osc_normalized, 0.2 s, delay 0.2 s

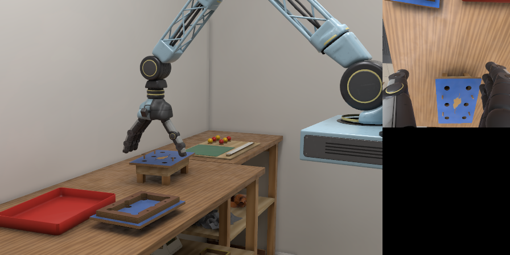R 741 56 143, 1 1 -100, 99 13 1, 152, tips 0 -100 172, 30 97 174, 0 97 174, -30 97 174. Camera -265 1536 495, 50 -85 -15, -86 -50 0

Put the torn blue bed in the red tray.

[0.131, -0.273, -0.018, 0.005, 0.005, 0.031, -1.00, 0.000, 0.000, 0.000, 0.000, 0.000, 0.000, 0.000, 0.000, 0.000, 0.000, 0.000, 0.000]
